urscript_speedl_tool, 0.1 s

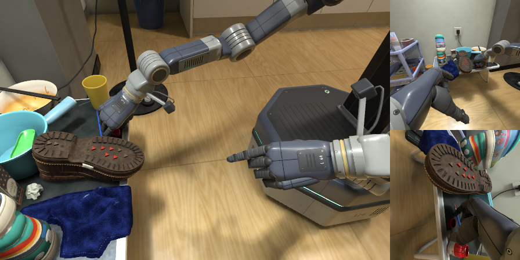R -226 516 492, -35 90 25, -59 0 -81, 25, tips 15 19 124, 15 75 125, 6 44 74, -10 40 66, -22 39 60. L 137 365 286, -32 79 53, 94 20 27, 71, tips 15 11 123, 15 -104 124, 6 -44 74, -10 -40 67, -21 -39 60. Camera 794, 2 71 70, 100 -3 0

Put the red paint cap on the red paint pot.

speedl(in_tool([0.000, 0.000, 0.000, 0.00, 0.00, 0.00]), a=5) # right
rq_move(233) # right
set_thumb([0.000, 0.000, 0.000]) # right
set_index([0.000, 0.000, 0.000]) # right
set_middle([0.000, 0.000, 0.000]) # right
set_ring([0.000, 0.000, 0.000]) # right
set_little([0.000, 0.000, 0.000]) # right
speedl(in_tool([0.000, 0.000, 0.000, 0.00, 0.00, 0.00]), a=5) # left
rq_move(111) # left
set_thumb([0.000, 0.000, 0.000]) # left
set_index([0.000, 0.021, 0.004]) # left
set_middle([0.000, 0.000, 0.000]) # left
set_ring([0.000, 0.000, 0.000]) # left
set_little([0.000, 0.000, 0.000]) # left
